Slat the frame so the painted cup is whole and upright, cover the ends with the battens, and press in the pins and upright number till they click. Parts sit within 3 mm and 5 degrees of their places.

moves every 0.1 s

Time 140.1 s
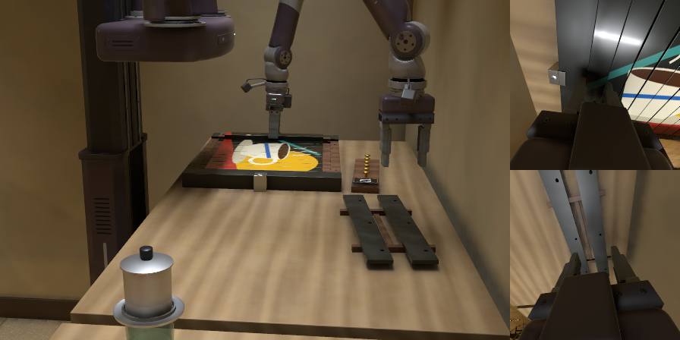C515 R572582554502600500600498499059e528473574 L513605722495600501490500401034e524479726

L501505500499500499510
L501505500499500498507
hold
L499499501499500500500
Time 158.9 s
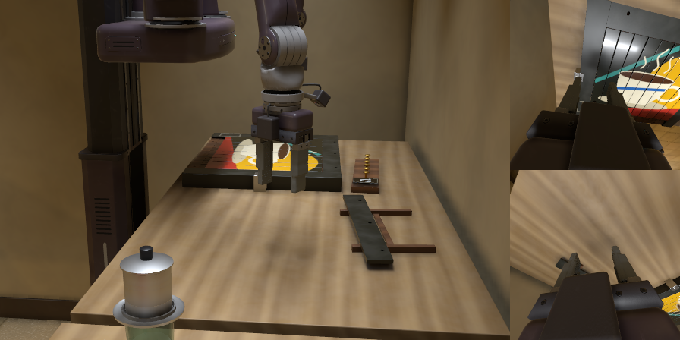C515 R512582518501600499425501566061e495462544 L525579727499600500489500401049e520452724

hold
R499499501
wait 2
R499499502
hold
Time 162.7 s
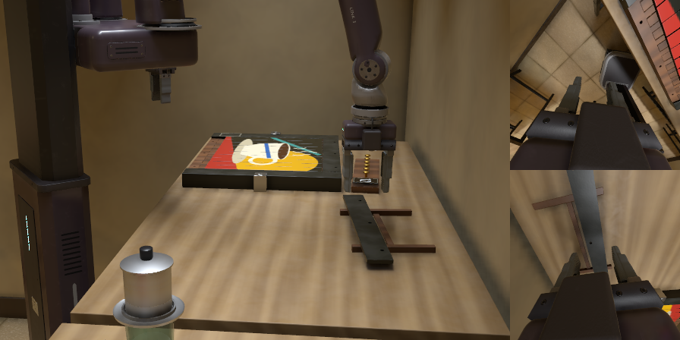C515 R554596553501600500400501502061e528472561 L431579721499600500555500417049e428452715

R499518501500499499500
R499510501
hold
R499500500
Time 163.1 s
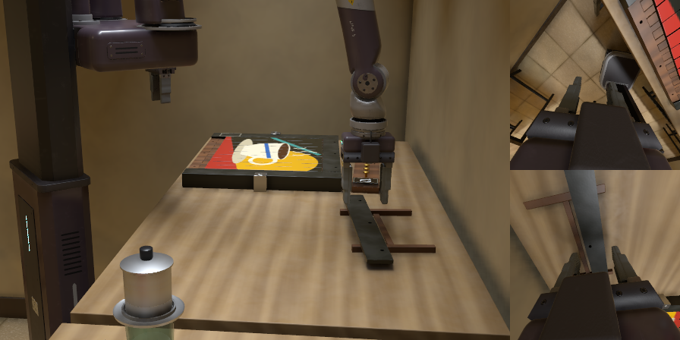C515 R554600553501600500400501501061e530478561 L431579721499600500556500417049e428452715

hold
hold
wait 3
R499507500500500500492
R499515500
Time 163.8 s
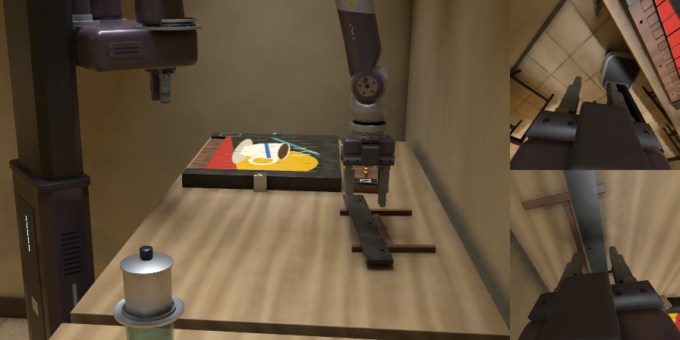C515 R554603553501600500400501501053e530479561 L431579721499600500556500417049e428452715

R500519500
R500519500
R499516500
R499512500
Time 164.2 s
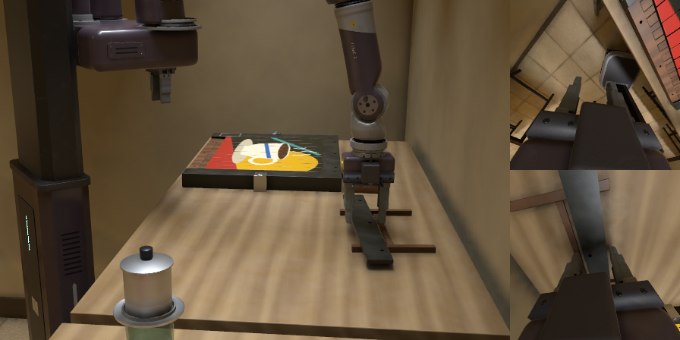C515 R555611553501600500400501501053e531487561 L431579721499600500555500417049e428452715

R499507500
R499502500
hold
hold
R499499500500501500460
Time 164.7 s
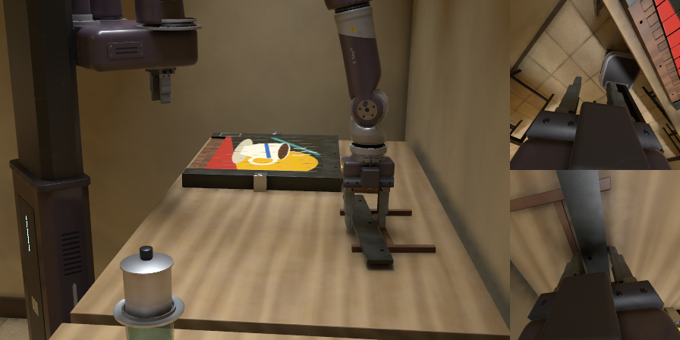C515 R555612553501600500400501501053e531489561 L431579721499600500556500417049e428452715

R499499500500501500460
R499499500500500500460
R499499500500500500490
R499499500500500500490
R499499500500500500490
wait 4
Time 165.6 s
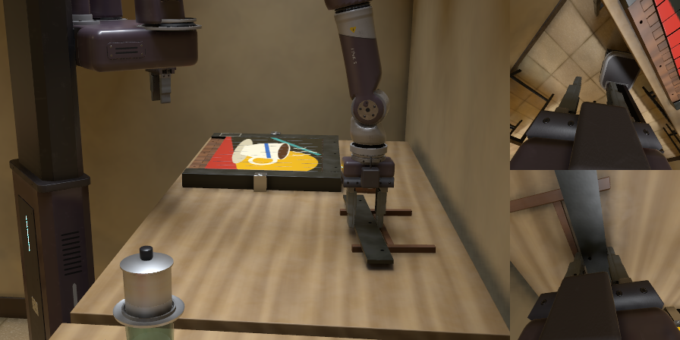C515 R555612553501600500400501502044e531489561 L431579721499600500556500417049e428452715

R499493500
R498484500
R497471502500499500500
R495460506501496500500
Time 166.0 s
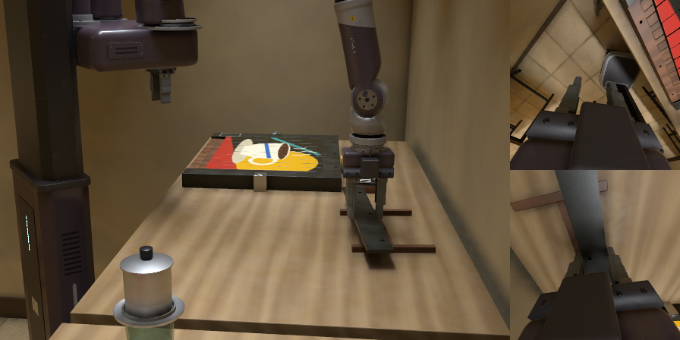C515 R555605553501600499400501501044e530483561 L431579721499600500556500417049e428452715

R486456519501488500500
R477458532500479501500
R470472543500472501500
R466487549500468501500
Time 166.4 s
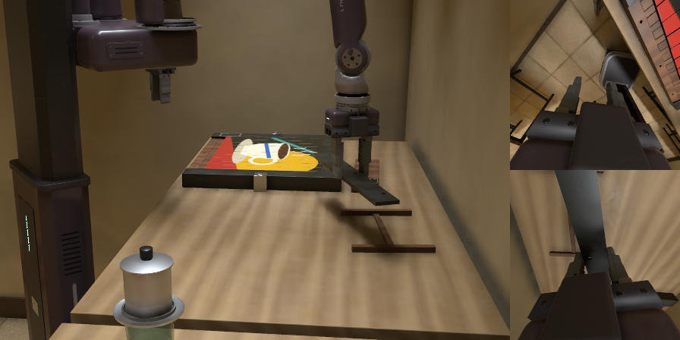C515 R546589566502600500404501473044e527465570 L431579721499600500556500417049e429452715

R466494548500468501500
R468497544500470501500
R467498544501469500500e490496539 Le500500501
R465497548500466500500
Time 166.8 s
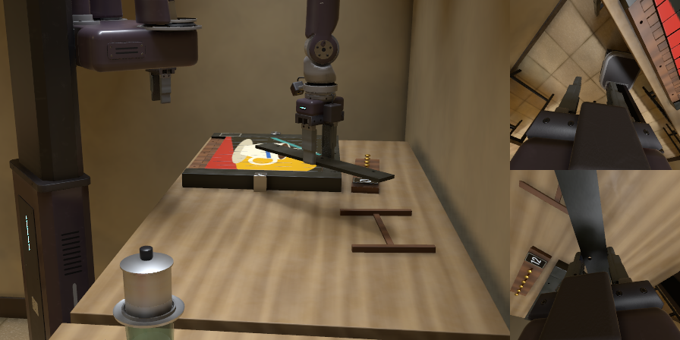C515 R533588587501600500427501432044e524461587 L431579721499600500556500417049e429452715

R463497551500465501500
R463497551500465501500
R463497552501465500500
R464497551501465500500
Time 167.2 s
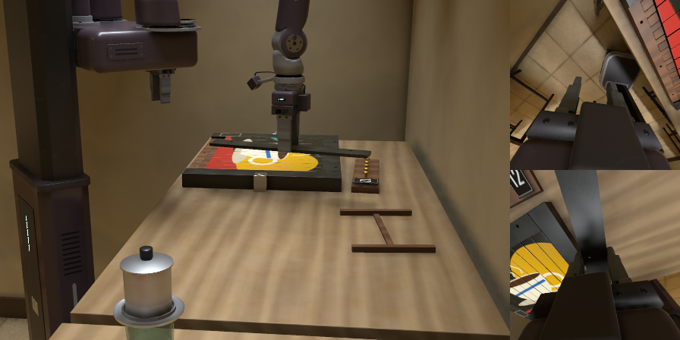C515 R518587610502600500471500404044e516460610 L431579721499600500556500417049e429452715

R463497551501464501500
R464498551501464501500
R464498551501465501500
R465497550501465501500
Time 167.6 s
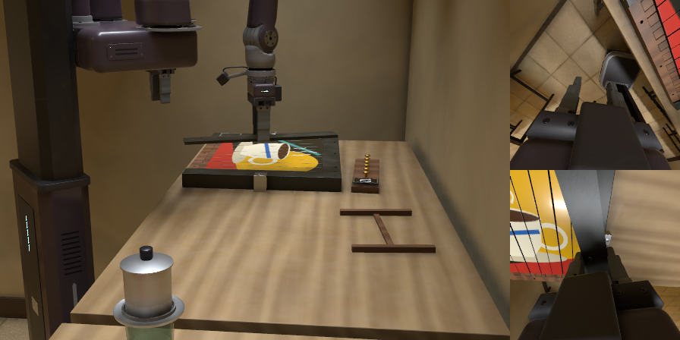C515 R502586634501600500523500403044e500459632 L431579721499600500556500417049e429452715

R465497551501464501500
R465497552501464501500e460500533
R466498550501465500500e462502527
R465499551501465500500e463504524
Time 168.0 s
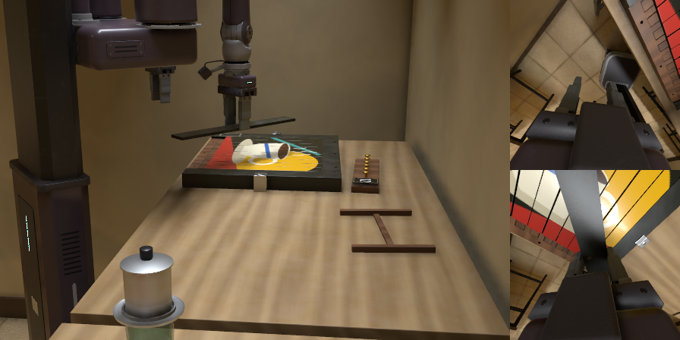C515 R488584657501600501570500429044e482458645 L431579722499600500555500417049e429452716

R465499549500466500500e465505520
R466497548501466500500e468506516
R470497542501471501500e475507512
R477498532501478501500e482507509
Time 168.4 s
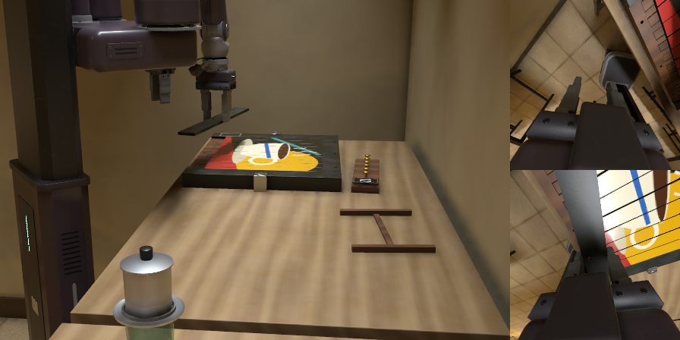C515 R474584678501600501595499470044e469461653 L431579721499600500556500417049e429452715

R483498524501483500500e487506507
R487498518501487500500e490505505
R491499511500492500500e494505503
hold
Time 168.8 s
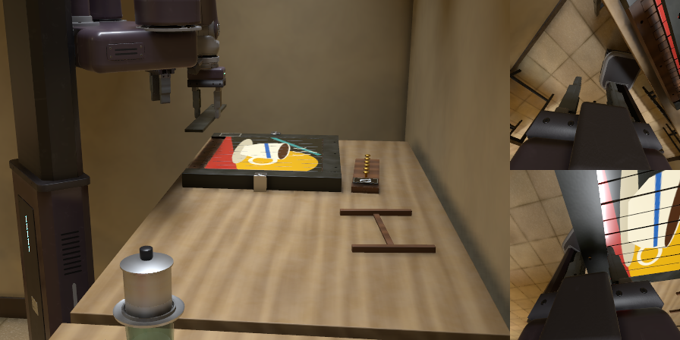C515 R468583687501600501599499489044e464464655 L431579721499600500555500417049e429452715

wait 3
R500499499
hold
R501499498
hold
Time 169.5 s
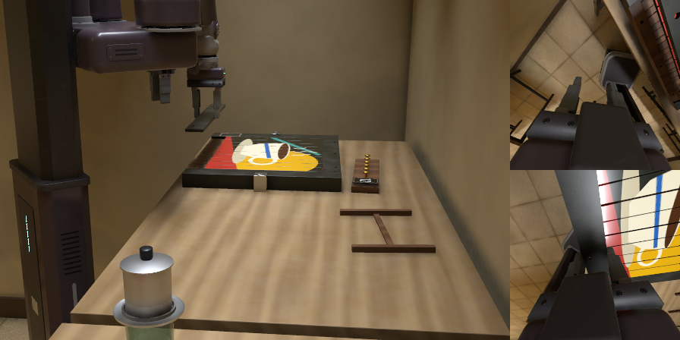C515 R468583687501600501599499489044e464464655 L431579721499600500556500417049e429452715

hold
hold
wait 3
R498509498
R497520498499500501500
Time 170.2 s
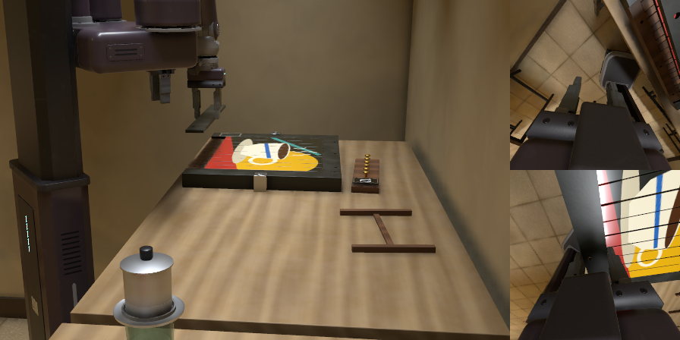C515 R468585687501600501599499489044e464465656 L431579721499600500556500417049e429452715

R498529497
R499534497
R499532498499500500500
R500526499
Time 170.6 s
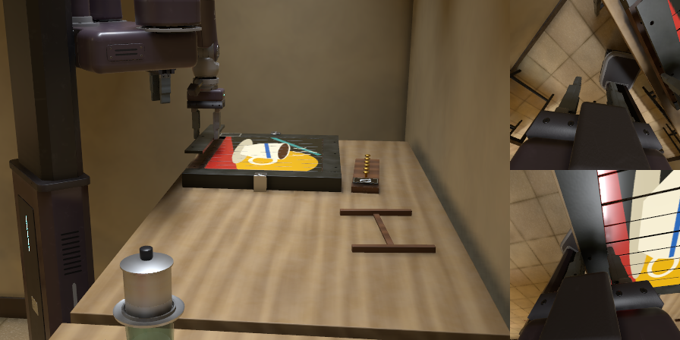C515 R467599686500600499599500489044e465478659 L431579722499600500556500417049e429452715

R500518498
R500511499500500499500
R500506502500500496500
R501503503501499493500
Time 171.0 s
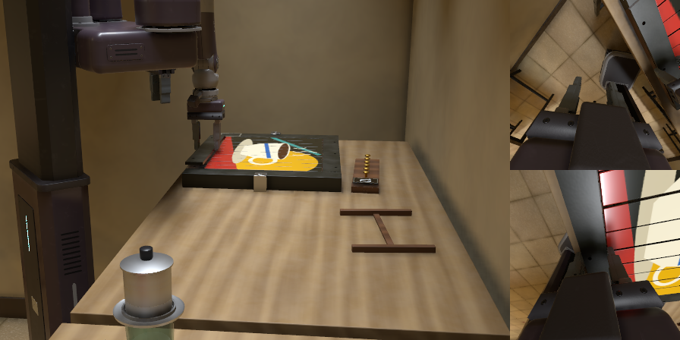C515 R467606687502600498599498489044e464484661 L431579721499600500556500417049e429452715

R501502502502499491500
R501502499502500491500
R500500499502500494500
R500499499501500498510
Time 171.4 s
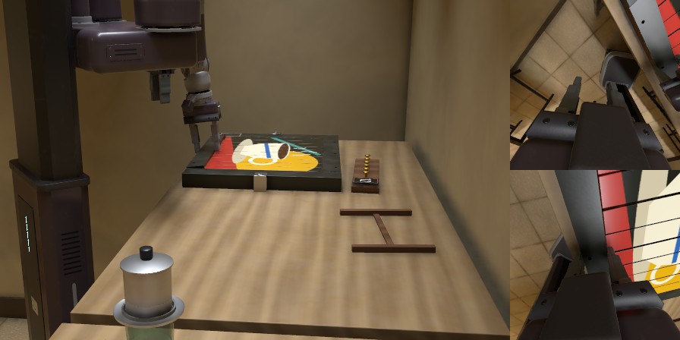C515 R468607687514599500599486490044e459486660 L431579721499600500556500417049e429452715

R500499499500500500508
hold
hold
hold
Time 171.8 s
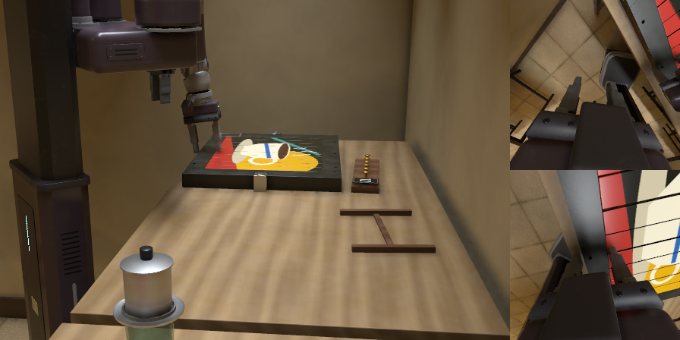C515 R468607687514599500599486490052e459486660 L431579721499600500555500417049e429452715

R502499498
R504499498
hold
hold
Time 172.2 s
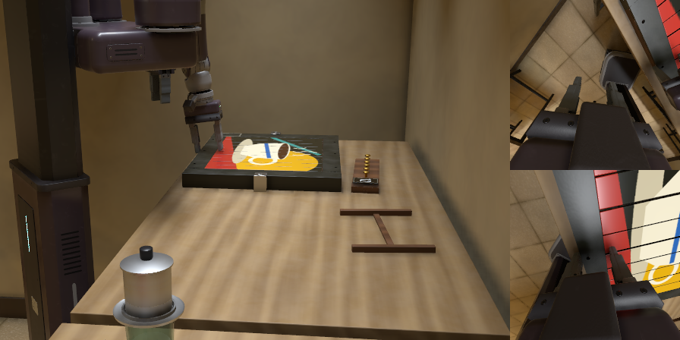C515 R469607687514599500599487490052e460486660 L431579721499600500556500417049e429452715

hold
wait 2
R500493499501500502500
R501486498501501505500
R508477494501504509500
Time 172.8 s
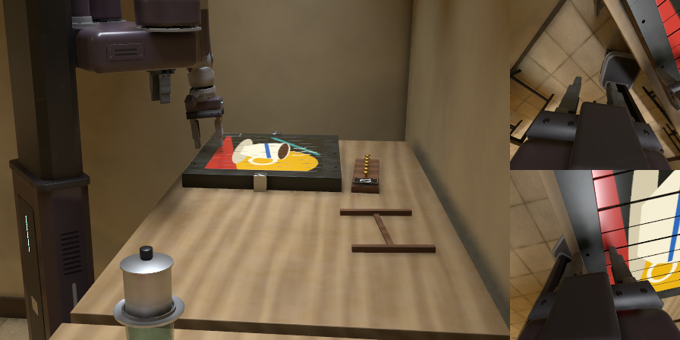C515 R469603687508600501599492488052e462482660 L431579721499600500556500417049e429452715

R519474489501510510495
R536483482501517507500
R549494475500523503493
R555499472500526501500
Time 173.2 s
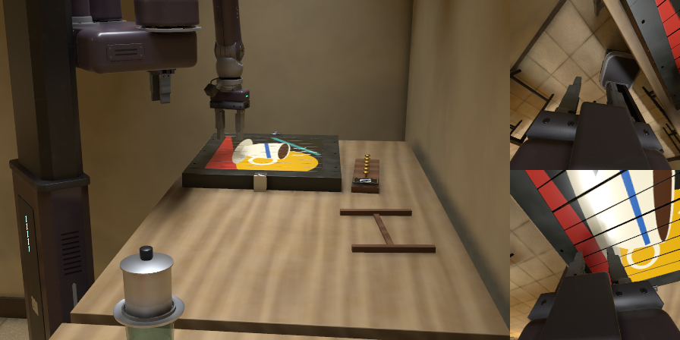C515 R487597678500600501592501461043e477474656 L431579721499600500555500417049e429452715

R556499471500527500497
R555499472500527499500
R556500471499527499496
R556500472499526500500
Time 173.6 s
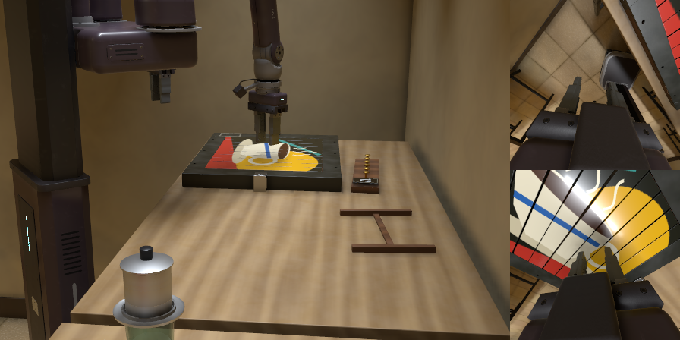C515 R512597666500600501569501427036e496474647 L431579722499600500556500417049e428452715

R556500472499527500496
R556500472499527499500
R557500472500527499497
R556500472500526499500
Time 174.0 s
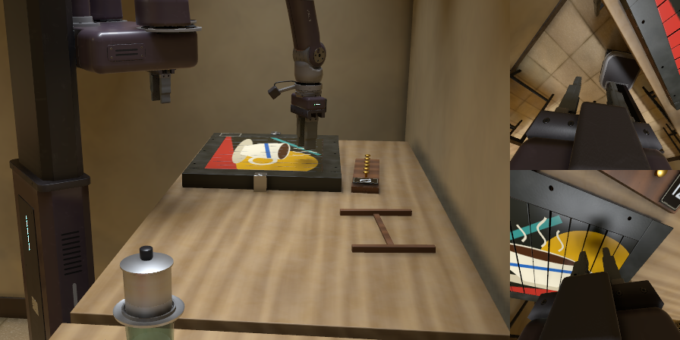C515 R536597654499600502534502406029e512476635 L431579722499600500555500417049e428452715

R556499472499526499497
R555499473499526499500
R552500475499525499500
R543500479499520499500
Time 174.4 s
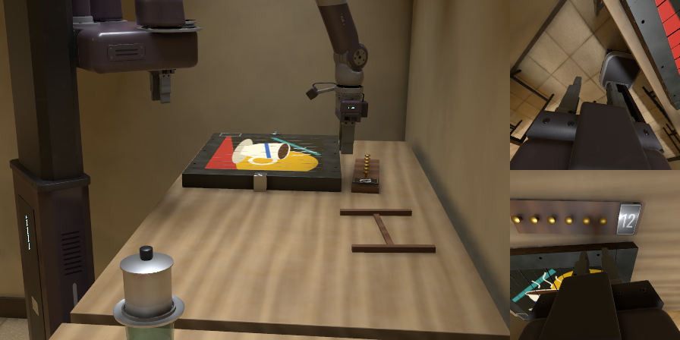C515 R559597642500600501498501400026e524481623 L431579721499600500556500417049e428452715

R534500483500516499497
R524499487500512499500
R516499491499508499500
R508499496
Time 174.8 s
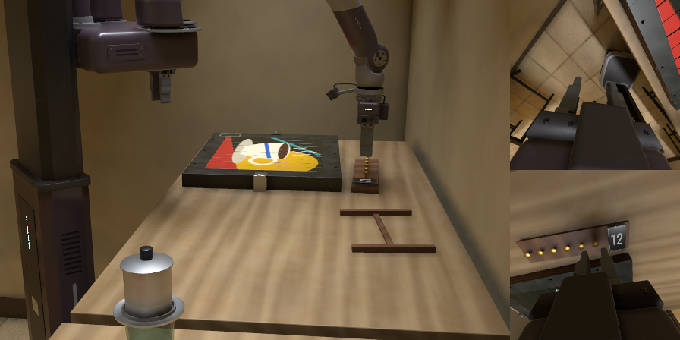C515 R569597637500600501482501402023e528486618 L431579721499600500556500417049e428452715

R502499498500501499500
hold
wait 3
R499499500
hold
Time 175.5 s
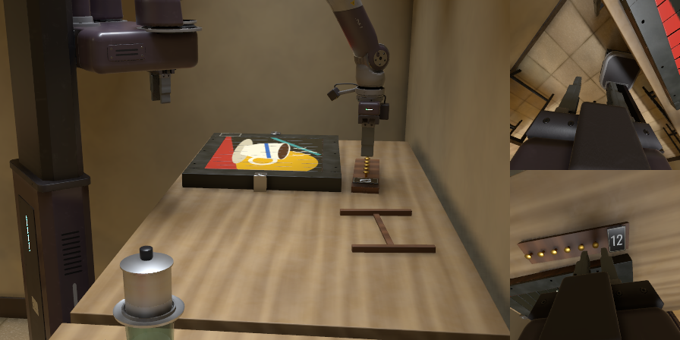C515 R569597637501600501482501402023e528486618 L431579721499600500556500417049e428452715

hold
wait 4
R498507499
R498515498
R499520499
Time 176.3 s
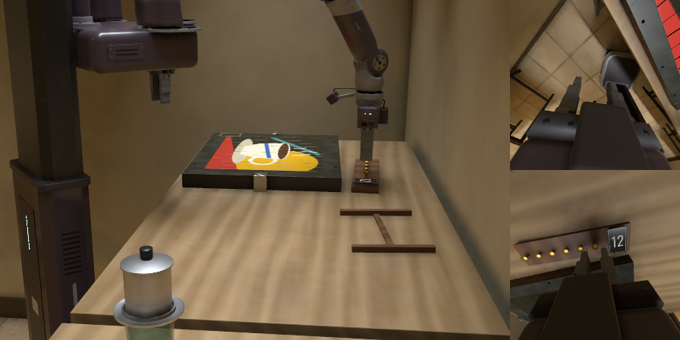C515 R568600637501600501482501402023e528489618 L431579721499600500556500417049e428452715

R500522499
R500519499
R499514499
R499508500
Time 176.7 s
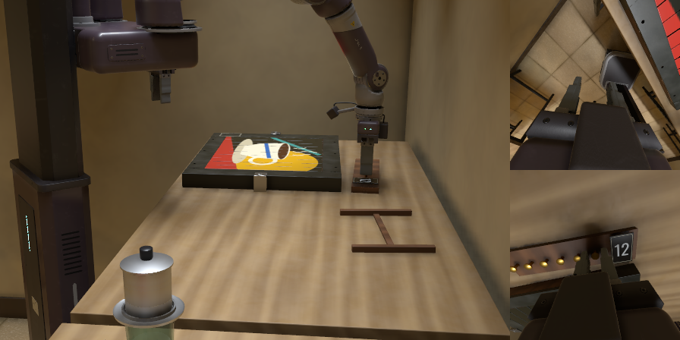C515 R569609637500600501482501402023e528498618 L431579721499600500555500417049e428452715

R499503500
R500500499
hold
R499499499500500500477
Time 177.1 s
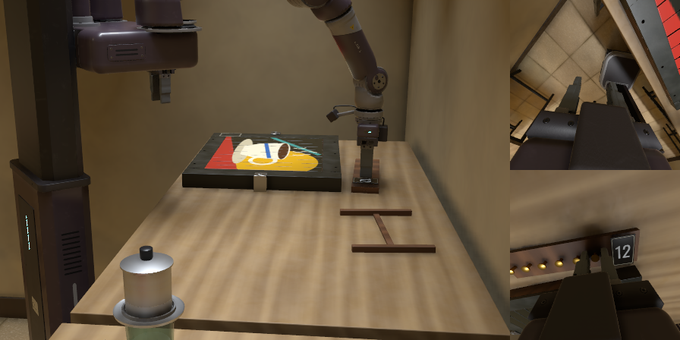C515 R569610637501600501482501402023e528499618 L431579721499600500556500417049e428452715

hold
hold
hold
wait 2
R500493500
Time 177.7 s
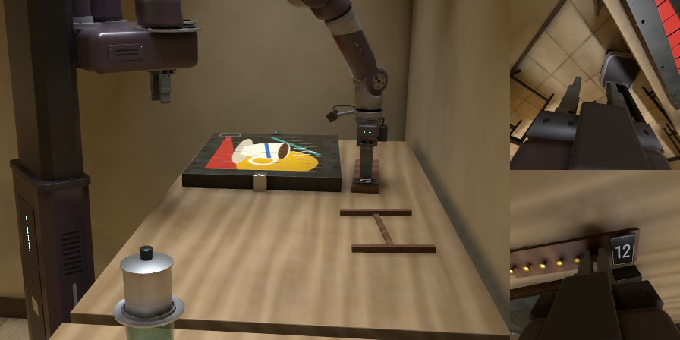C515 R568610637501600501482501402013e528499618 L431579721499600500556500417049e428452715

R498485500
R492473500
R484466500
R465474503
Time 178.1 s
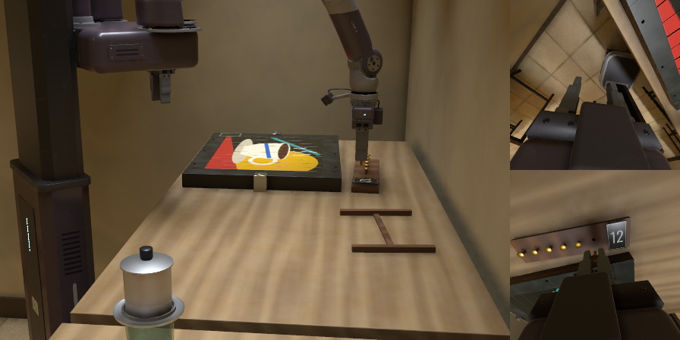C515 R564599638502600501482501402013e527486618 L431579721499600500556500417049e428452715

R447488506
R439495507
R437498507
R437499506
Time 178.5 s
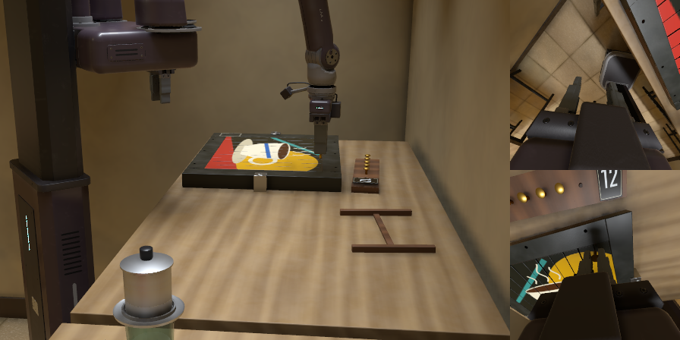C515 R537597642501600501482501402013e518475626 L431579721499600500556500417049e428452715

R437500506
R438500506
R439500506e470494527
R438499506
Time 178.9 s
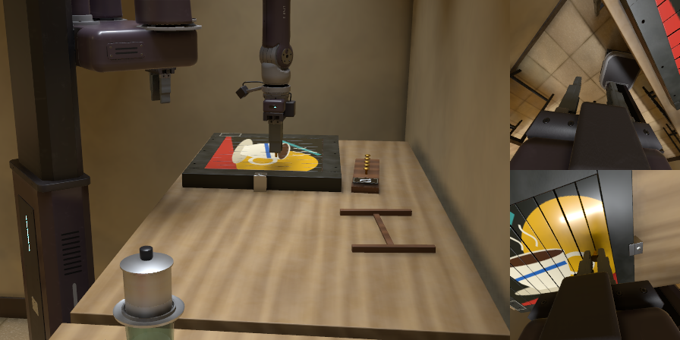C515 R510597645501600501482501402013e506471637 L431579721499600500555500417049e429452716

R439500507
R438500507
R439499507
R441500506
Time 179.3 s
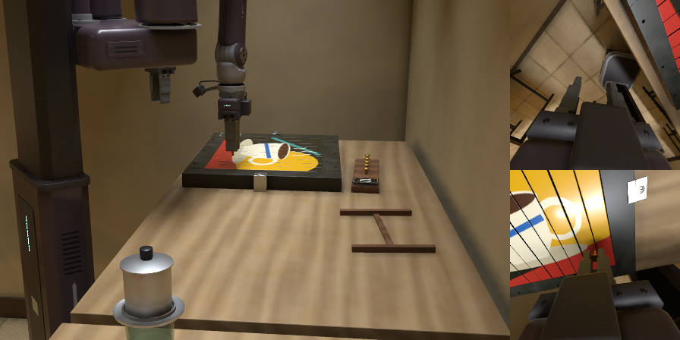C515 R483597649501600501482501402013e485470647 L431579721499600500555500417049e429452716

R445500505
R455500504
R464500503
R474500502
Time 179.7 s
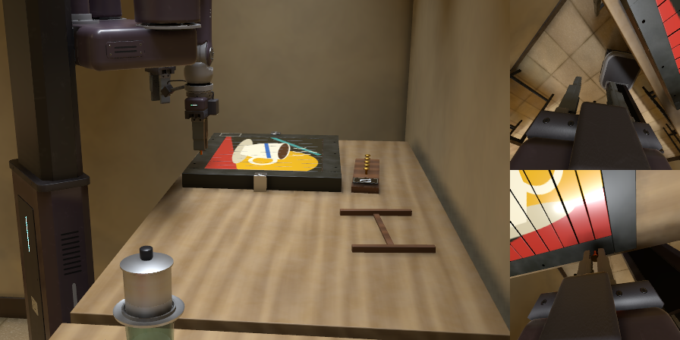C515 R465597652501600501482501402013e466470652 L431579721499600500556500417049e429452716

R483500501
R491500500
hold
Re499500513
